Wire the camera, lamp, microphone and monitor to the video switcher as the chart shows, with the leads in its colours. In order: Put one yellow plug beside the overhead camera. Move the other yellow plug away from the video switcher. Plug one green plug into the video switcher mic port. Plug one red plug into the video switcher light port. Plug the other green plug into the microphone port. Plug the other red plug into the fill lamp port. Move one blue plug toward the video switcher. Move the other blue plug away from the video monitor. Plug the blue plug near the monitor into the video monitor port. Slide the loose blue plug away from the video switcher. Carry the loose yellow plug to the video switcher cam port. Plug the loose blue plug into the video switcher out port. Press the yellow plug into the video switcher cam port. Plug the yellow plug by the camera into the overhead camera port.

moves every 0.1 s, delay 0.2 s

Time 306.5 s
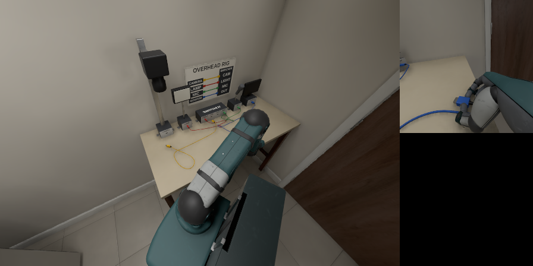C546 R604690414496565576600499506007t519531607i520561608m506545562e553579343 E441547

Rt501521489i502481488
hold
hold
R499489501i504480488
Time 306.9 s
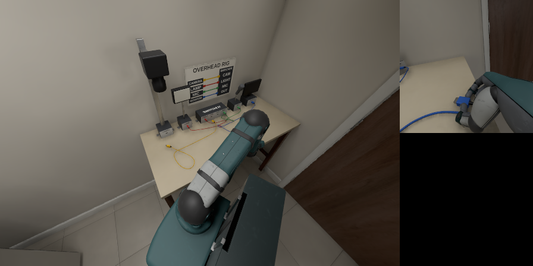C546 R604690414497564577600499505007t518531607i518562608m506545562e553580343 E441547

R498476503
R493468508500498500500t502519489i504482488
R486468514499496500500t501515492i503485491m500500499
R477473523499494500500t500511494i502489494
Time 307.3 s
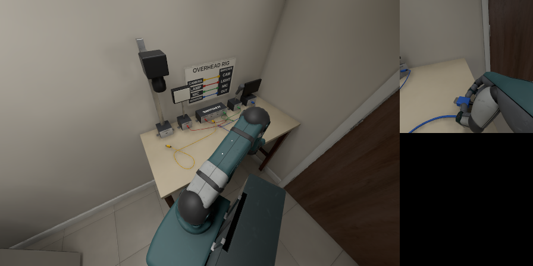C546 R603682415496564577600499506007t518531607i518562609m506545562e550573341 E441547

R471479530499493500500t500510495i502490495
R467483534499492500500t500511494i502489494
R466485535499491500500m500500501
R465487536499491500500
